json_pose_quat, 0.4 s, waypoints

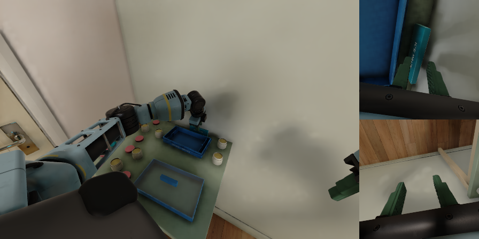R 493 -129 543, 14 4 -99, -24 97 0, 50. L 687 354 395, 39 8 -92, 90 18 40, 29. Base. Head 41 32. Camera 178 58 800, 64 56 -53, 66 -75 0
{"right": {"position": [0.493, -0.129, 0.543], "rotation": [0.072, -0.122, 0.990, 0.010], "gripper": 0.050}, "left": {"position": [0.687, 0.354, 0.395], "rotation": [0.128, 0.621, 0.757, 0.156], "gripper": 0.029}, "base": [0.000, 0.000, 0.000], "head": [0.720, 0.560]}

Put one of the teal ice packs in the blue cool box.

{"right": {"position": [0.496, -0.128, 0.542], "rotation": [0.070, -0.122, 0.990, 0.009]}, "left": {"position": [0.691, 0.354, 0.371], "rotation": [0.126, 0.621, 0.759, 0.151], "gripper": 0.030}}
